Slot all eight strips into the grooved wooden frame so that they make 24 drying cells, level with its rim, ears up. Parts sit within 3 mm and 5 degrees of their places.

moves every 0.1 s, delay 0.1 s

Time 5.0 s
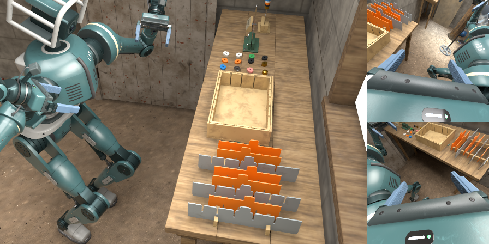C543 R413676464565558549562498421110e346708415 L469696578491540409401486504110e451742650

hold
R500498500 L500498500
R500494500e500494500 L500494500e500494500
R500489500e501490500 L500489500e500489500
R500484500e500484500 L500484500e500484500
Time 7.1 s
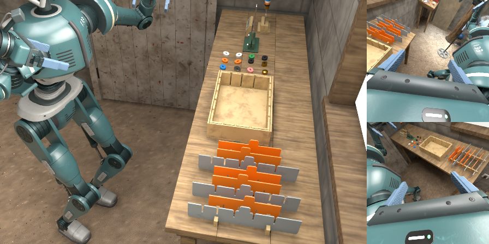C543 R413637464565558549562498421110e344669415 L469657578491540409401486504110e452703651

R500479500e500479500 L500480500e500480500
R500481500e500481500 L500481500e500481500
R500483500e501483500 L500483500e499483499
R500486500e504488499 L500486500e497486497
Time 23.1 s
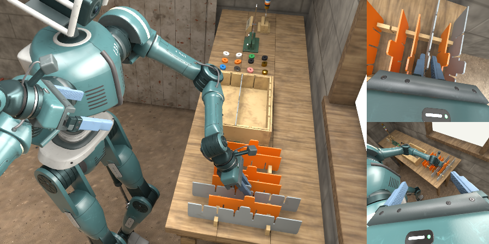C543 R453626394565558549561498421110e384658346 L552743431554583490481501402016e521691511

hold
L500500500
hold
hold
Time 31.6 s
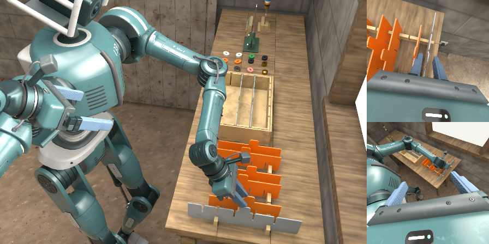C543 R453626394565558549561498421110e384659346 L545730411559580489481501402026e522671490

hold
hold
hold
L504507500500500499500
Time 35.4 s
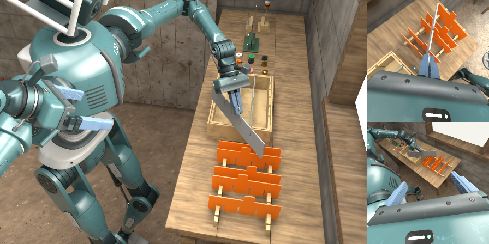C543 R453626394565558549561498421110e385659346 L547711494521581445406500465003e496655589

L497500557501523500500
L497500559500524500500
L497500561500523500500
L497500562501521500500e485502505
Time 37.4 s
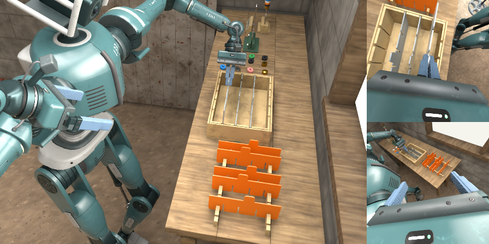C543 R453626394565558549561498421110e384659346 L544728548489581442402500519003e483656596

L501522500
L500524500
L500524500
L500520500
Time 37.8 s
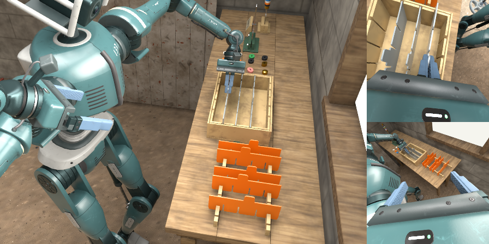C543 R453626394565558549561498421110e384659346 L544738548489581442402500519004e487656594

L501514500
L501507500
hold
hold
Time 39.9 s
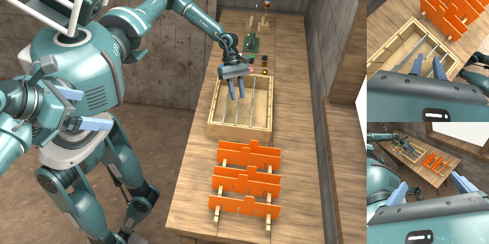C543 R453626394565558549561498421110e384659346 L553726523524583449409501458026e486655594

L508500469501476501500
L508500470501476501500
L508501469501474501500e532505481
L508502468501473500500e537506474
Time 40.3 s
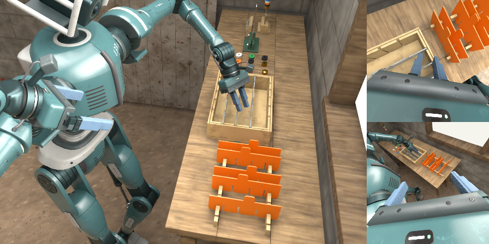C543 R453626394565558549561498421110e384659346 L556726509539584462430500429026e498657588

L509502466501472500500e540510467
L510504460500470501500e546513454
L510507455500469501500
L507508460500478501500
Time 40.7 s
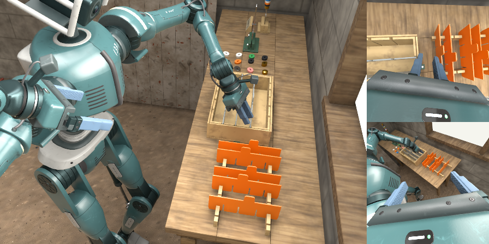C543 R453626394565558549561498421110e384659346 L560728492551584482466501406026e517662568

L504509471500489501500
L502505485
L500502495
hold
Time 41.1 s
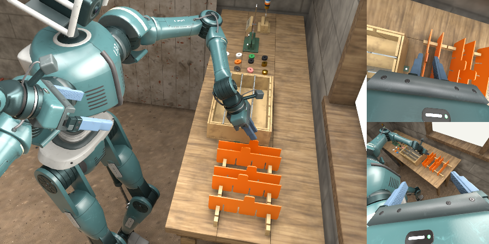C543 R453626394565558549561498421110e384659346 L562730481552585491481501402026e523665558

hold
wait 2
L500500501
hold
hold
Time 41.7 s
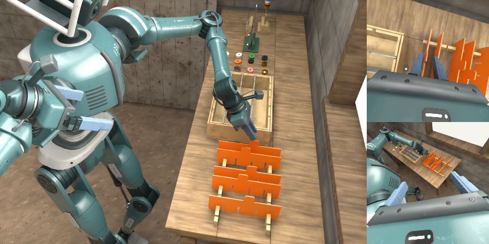C543 R453626394565558549561498421110e384659346 L562730481552585490481501402026e523665558

hold
L502508500
L504516500
L505521500
L506522499500500499490
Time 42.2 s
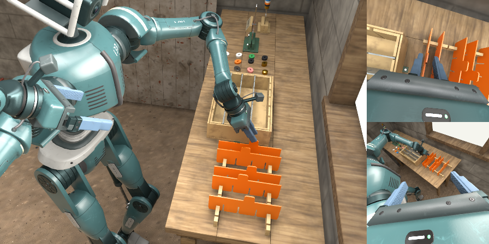C543 R453626394565558549561498421110e384659346 L563735481552585490481501402026e523668557

L505519499
L503514499
L502507500
hold
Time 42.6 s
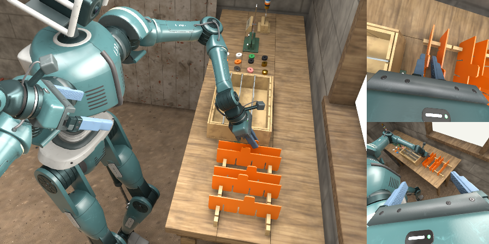C543 R453626394565558549561498421110e384659346 L565742481553584491481501402016e523671555

hold
L500500499500500500484
hold
L500500500
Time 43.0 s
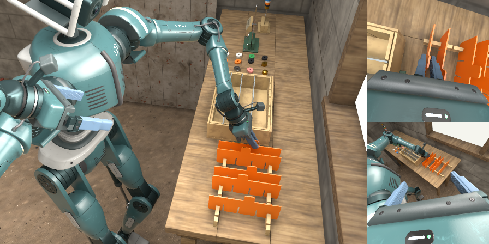C543 R453626394565558549561498421110e384659346 L565743481553584491481501402004e523671555

hold
hold
hold
L500489500
L500477500
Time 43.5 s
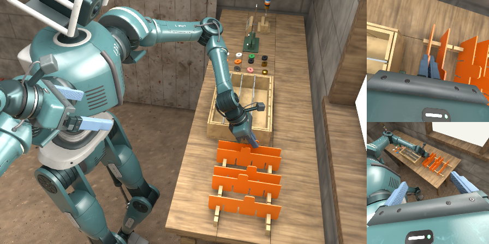C543 R453626394565558549561498421110e384659346 L565742481553584491481501402003e523670556

L500464500e501482505
L500455502
L501449510
L502449520
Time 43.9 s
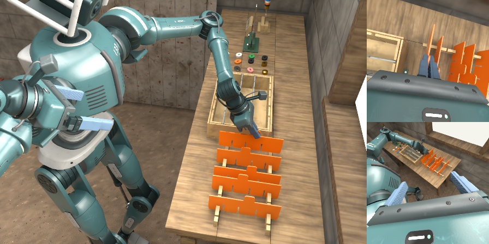C543 R453626394565558549561498421110e384659346 L565725482553584491481501402003e522662560

L503463537
L505480552
L506493560
L505498561
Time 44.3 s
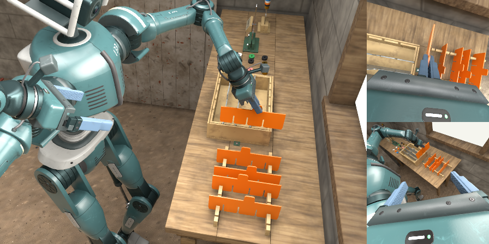C543 R453626394565558549561498421110e384659346 L567712500553584490481501402003e510657577

L505500561
L505500561
L506500561
L506500561
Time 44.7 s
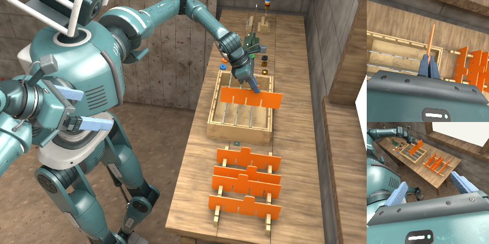C543 R453626394565558549561498421110e384659346 L569711527553584490481501402003e492655592

L506500561
L505500561e467498514
L505500561e472500511
L506501560e477500508
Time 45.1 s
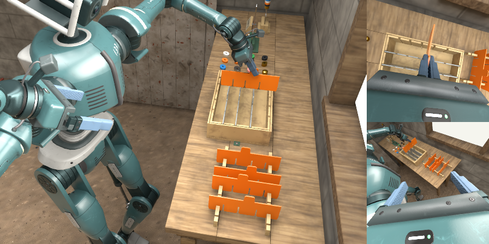C543 R453626394565558549561498421110e384659346 L571712554553584490481501402003e477653598

L505508555e484499505
L504515547e491500503
L503519530
L501519514
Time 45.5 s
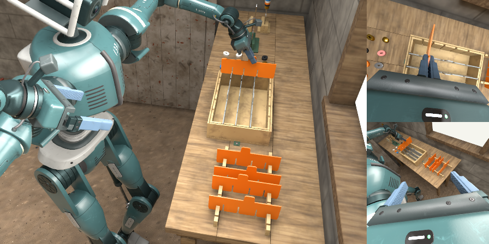C543 R453626394565558549561498421110e384659346 L572716576553584491481501402003e473653599

L500512503
L500504500
hold
hold
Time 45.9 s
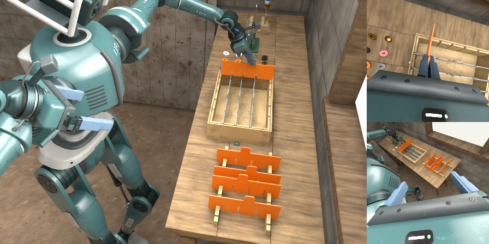C543 R453626394565558549561498421110e384659346 L573720578553584491481501402003e474653599

hold
hold
L500499499
hold
L500499499
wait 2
L500500500
L499503501
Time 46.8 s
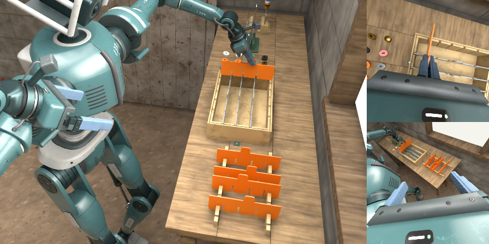C543 R453626394565558549561498421110e384659346 L573720578553584491481501402003e474653599

L498507502499500500500
L498510502
L499512501
L500513500
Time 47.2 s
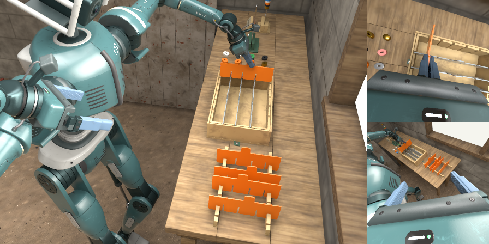C543 R453626394565558549561498421110e384659346 L572724578553584490481500402003e474653599

L500514500
L500516500
L500520500
L500523500
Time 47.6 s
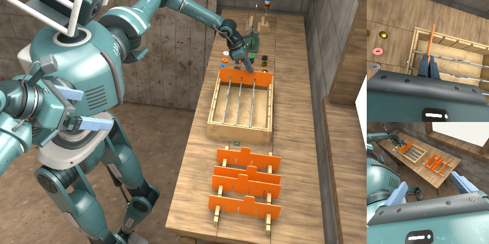C543 R453626394565558549561498421110e384659346 L572732578553584490481500402003e477653598

L500525500
L500522500
L500517500
L500511500
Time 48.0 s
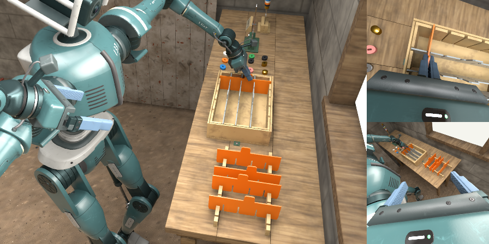C543 R453626394565558549561498421110e384659346 L572741579553584490481500402003e482654596

hold
hold
hold
L500502500500500500523
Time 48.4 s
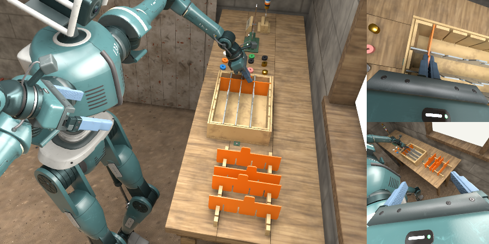C543 R453626394565558549561498421110e384659346 L572742578553584490481501402003e482654596

hold
hold
hold
hold
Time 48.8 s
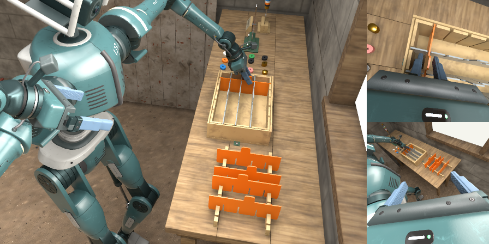C543 R453626394565558549561498421110e384659346 L572742578553584490481501402026e482654596

hold
L498493501
L495480501
L491469493e478497508
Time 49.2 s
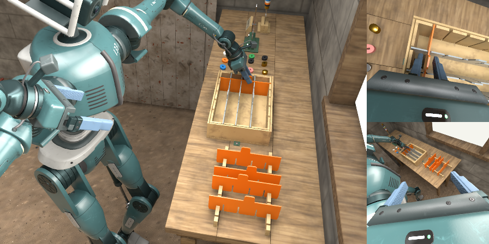C543 R453626394565558549561498421110e384659346 L571739579553584490481501402026e479654597

L487463478e477499507
L488469461e487500504
L490483446
L493494437
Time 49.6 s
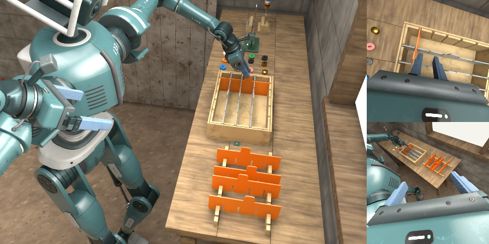C543 R453626394565558549561498421110e384659346 L566726563553584490481500402026e474653599

L494499434500500500500
L494500434
L493500434
L493500435500500499500
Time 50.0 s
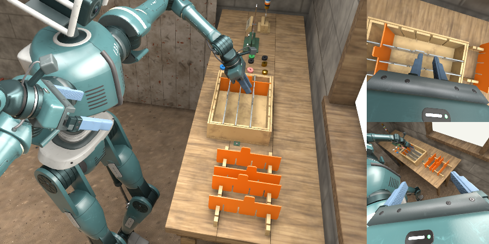C543 R453626394565558549561498421110e384659346 L564726534553584490481501402026e489655593

L493501435
L494500435e547506466
L494500435e547505459
L494500435e544507454
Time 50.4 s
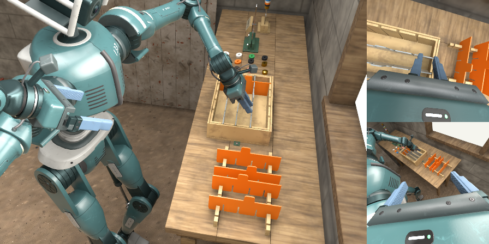C543 R453626394565558549561498421110e384659346 L561726505554583490481501402026e509658578

L493501435499500500500e540508448
L493500434499500499500e536507444
L493500434e531506439
L493503435
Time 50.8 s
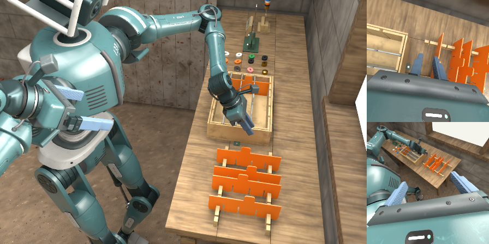C543 R453626394565558549561498421110e384658346 L559726476555583490481501402026e525662553

L493506438
L494509448
L495509462
L497507478
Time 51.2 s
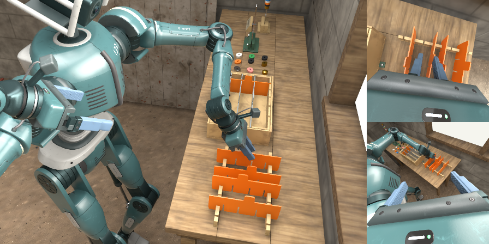C543 R453626394565558549561498421110e384658346 L556730453555583490481501402026e530666531

L499503491
hold
hold
hold
hold
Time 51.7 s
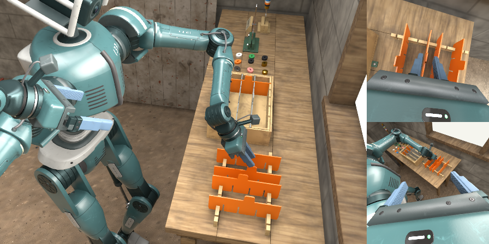C543 R453626394565558549561498421110e384659346 L556730451555583490481501402026e530667529

L500501501
hold
L500500501
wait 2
L502507500
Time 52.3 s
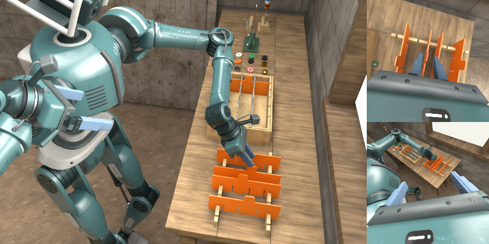C543 R453626394565558549561498421110e384659346 L556730451555583490481501402026e530667529

L505515499
L506521499
L507522498500500500490e499507494
L505519499
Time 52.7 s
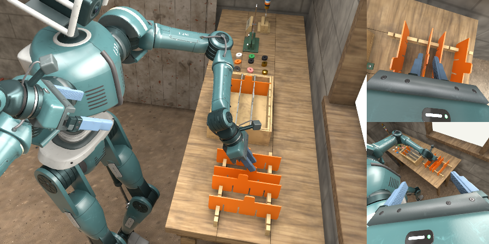C543 R453626394565558549561498421110e384659346 L558739451555583490481501402021e530671528

L504513499
L502507499
L501503500
hold
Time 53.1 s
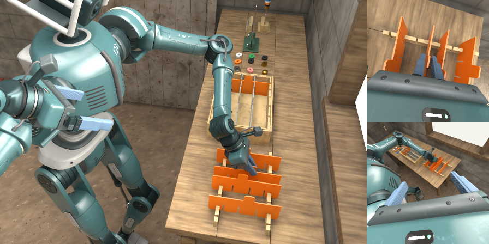C543 R453626394565558549561498421110e384658346 L560742451555583490481501402016e529672527

L500500500500500500484
hold
hold
hold
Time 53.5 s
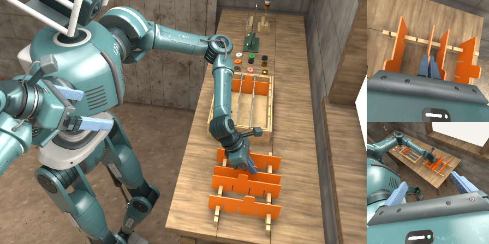C543 R453626394565558549561498421110e384659346 L560743451555583490481501402003e529672527

hold
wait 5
L499488500
L499475500
L500462500
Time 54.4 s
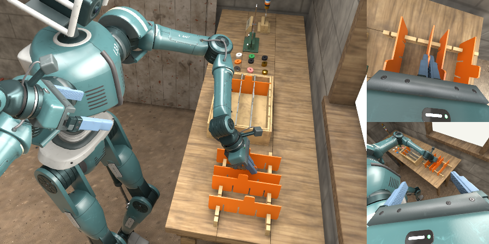C543 R453626394565558549561498421110e384658346 L559739451555583490481501402003e530670528

L501453502
L501448512e502473516
L502450525e500471528
Re502500500 L504466542
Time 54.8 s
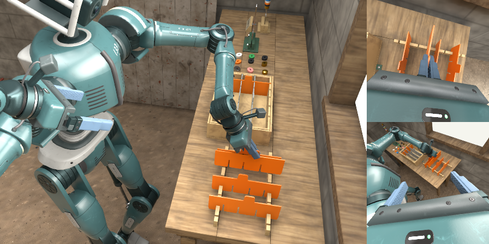C543 R453626394565558549561498421110e384658346 L560718454555583490481500402003e531659535

L506483557
L507494563
L506499564
L506500563
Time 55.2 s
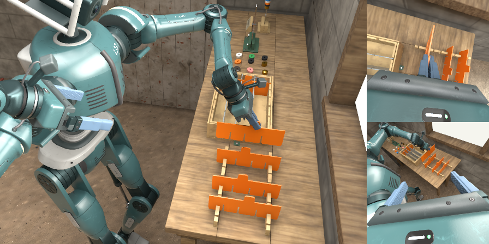C543 R453626394565558549561498421110e385659346 L562711479555583489481500402003e522656561

L506500563
L507500563
L507500563
L506501563
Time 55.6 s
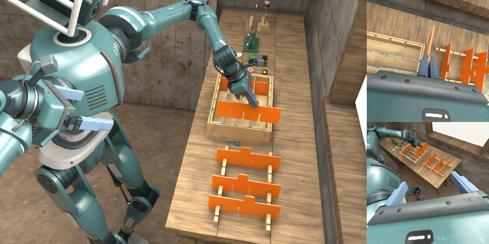C543 R453626394565558549561498421110e385659346 L564711506555583490481500402003e504656583

L506501563
L506500564
L506499564e457499521
L506500563e462500516
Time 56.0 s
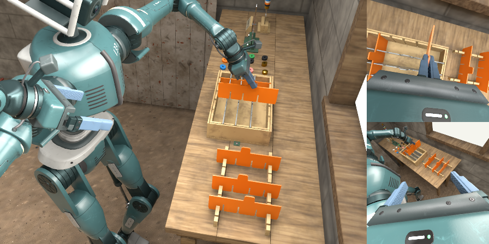C543 R453626394565558549561498421110e384659346 L567712535555583490481500402003e484654595

L506501561e467500513
L506507557e474499509
L505514550e482500506
L503519533e492500503
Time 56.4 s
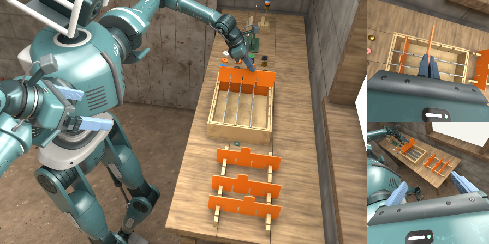C543 R453626394565558549561498421110e384659346 L569714561555583490481500402003e473654599

L502520515
L501513504
hold
hold
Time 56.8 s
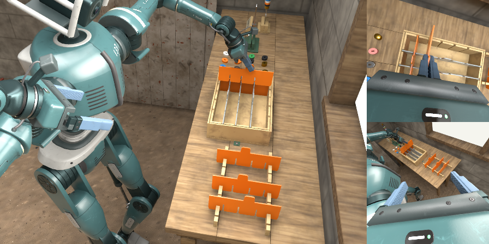C543 R453626394565558549561498421110e384659346 L570720567555583490481501402003e473654599

hold
L500505499
L501510499
L501512499
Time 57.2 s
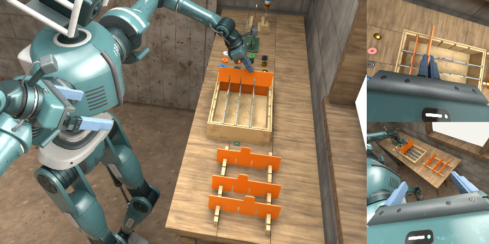C543 R453626394565558549561498421110e384659346 L570722567555583490481501402003e474654599

L500511499
L500512499
L500515500
L500519500
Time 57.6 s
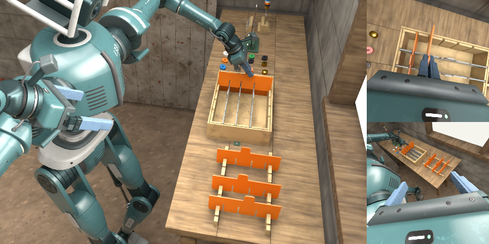C543 R453626394565558549561498421110e384659346 L570728567555583490481501402003e476654598

L500522500
L500523500
L500523500
L500520500
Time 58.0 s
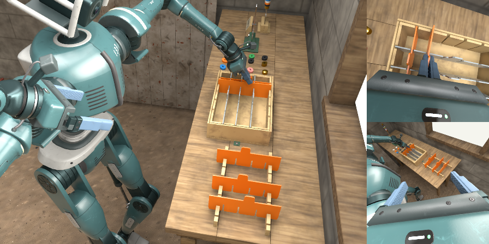C543 R453626394565558549561498421110e384659346 L570738567555583490481501402003e480655597

L500514500
L499507499
L500502500
hold
